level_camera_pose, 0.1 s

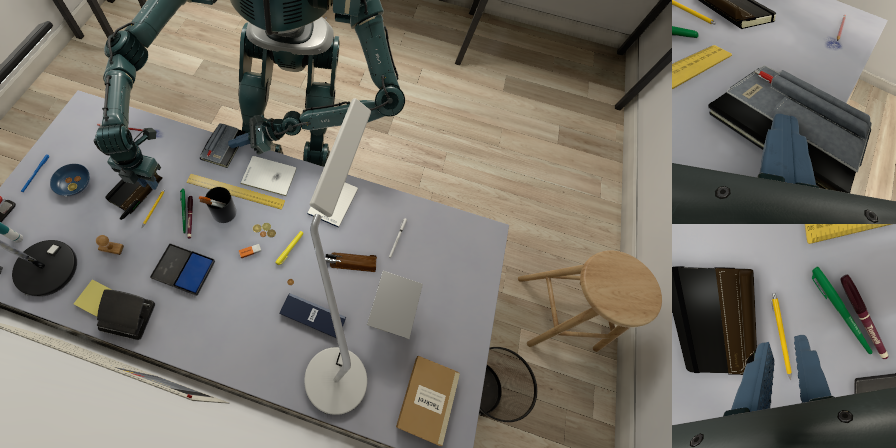R -471 1008 576, 1 100 2, 97 -1 -26, 20. L -271 1082 771, -92 38 -13, -13 2 99, 0. Base. Camera 1111, 5 91 42, 100 -5 0
R382752394501600502597499474020 L432771443408538487487502599000 B500500500

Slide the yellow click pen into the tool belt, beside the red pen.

R381752393501600501594499467020 L433774443410542487486501599000
